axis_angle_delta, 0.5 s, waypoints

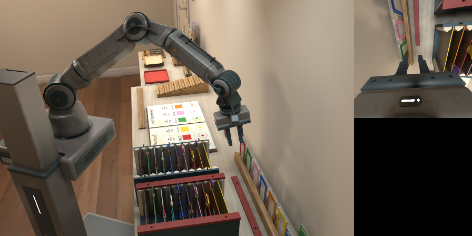R 119 -643 181, 7 -15 -99, -45 88 -17, 28. Base. Camera -811 -805 847, 79 32 -52, 34 -94 -5

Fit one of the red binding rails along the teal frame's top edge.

position: 0.1 -0.2 -16.6; rotation: 1.00 0.01 0.00 0.5
base: 0.0 0.0 0.0
